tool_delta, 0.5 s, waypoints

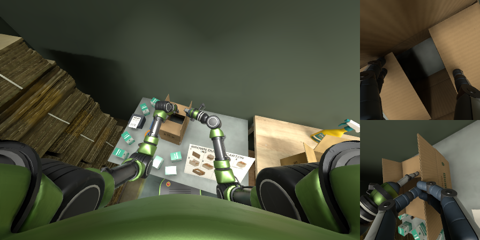R 55 704 462, -34 75 57, 77 57 -28, 0, tips 0 -6 144, 12 3 146, -12 3 146. L -75 812 505, -13 98 13, 80 2 60, 126, tips 0 75 146, 12 -73 147, -12 -73 147. Base. Head 0 60. Camera 1041, 0 87 50, 100 0 0

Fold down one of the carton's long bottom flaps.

R497504508501498499500t500501501i500499500m500500500 L499500503500500500500t500501499i500500500m500501500 B500500500
